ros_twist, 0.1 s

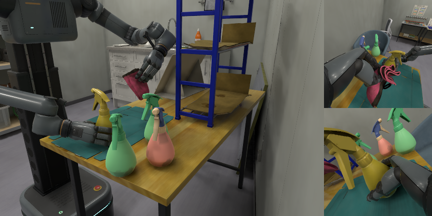R 502 -33 44, 10 93 -35, 99 -11 -1, 80, tips 17 -5 124, 27 89 125, 6 95 125, -17 91 121. L 506 143 220, -43 -48 -76, -74 67 1, 7, tips 13 -26 123, 24 -48 124, 6 -50 125, -12 -46 120. Base. Camera 1148 -535 413, -58 75 -34, 79 61 -1

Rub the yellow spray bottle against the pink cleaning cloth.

right_twist: {linear: {x: 0.000, y: 0.000, z: 0.000}, angular: {x: 0.00, y: 0.00, z: 0.00}}
right_gripper: {position: 0.065}
right_thumb: {thumb_x: 0.000, thumb_y: 0.000, thumb_z: 0.000}
right_index: {index_x: 0.000, index_y: 0.000, index_z: 0.000}
right_middle: {middle_x: 0.000, middle_y: 0.000, middle_z: 0.000}
right_ring: {ring_x: 0.000, ring_y: 0.000, ring_z: 0.000}
left_twist: {linear: {x: 0.000, y: 0.000, z: 0.000}, angular: {x: 0.00, y: 0.00, z: 0.00}}
left_gripper: {position: 0.000}
left_thumb: {thumb_x: 0.000, thumb_y: 0.000, thumb_z: 0.000}
left_index: {index_x: 0.000, index_y: 0.000, index_z: 0.000}
left_middle: {middle_x: 0.000, middle_y: 0.000, middle_z: 0.000}
left_ring: {ring_x: 0.000, ring_y: 0.000, ring_z: 0.000}
cmd_vel: {linear: {x: 0.000, y: 0.000}, angular: {z: 0.00}}
